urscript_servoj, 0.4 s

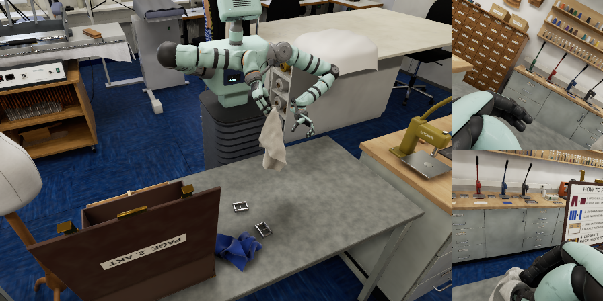R joints 113 60 -87 119 90 -93 173, 512 -84 415, 41 45 -80, 74 -68 0, 0, tips 13 36 102, 18 47 104, 5 46 104. L joints 29 68 -68 132 120 59 -15, 414 148 195, 50 -83 -24, -86 -51 -4, 55, tips 13 -6 105, 18 -73 105, 3 -73 105. Torso joints 312. Base. Camera 1308 -578 935, -74 30 -61, 38 92 -2
servoj([1.9692, 1.0392, -1.5202, 2.0690, 1.5766, -1.6283, 3.0111]) # right
rq_move(255) # right
set_thumb([0.013, 0.036, 0.102]) # right
set_index([0.018, 0.047, 0.104]) # right
set_middle([0.005, 0.046, 0.104]) # right
servoj([0.5023, 1.1901, -1.1904, 2.3096, 2.1024, 1.0372, -0.2545]) # left
rq_move(82) # left
set_thumb([0.013, -0.006, 0.105]) # left
set_index([0.018, -0.073, 0.105]) # left
set_middle([0.003, -0.073, 0.105]) # left
set_torso([0.312])
set_base([0.000, 0.000, 0.0000])

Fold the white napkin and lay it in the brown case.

servoj([2.1668, 1.0257, -1.7614, 2.0675, 1.5593, -1.4388, 3.0136]) # right
set_thumb([0.017, 0.065, 0.084]) # right
set_index([0.016, 0.026, 0.093]) # right
set_middle([0.004, 0.035, 0.099]) # right
servoj([0.5019, 1.1889, -1.1908, 2.3078, 2.1018, 1.0365, -0.2538]) # left
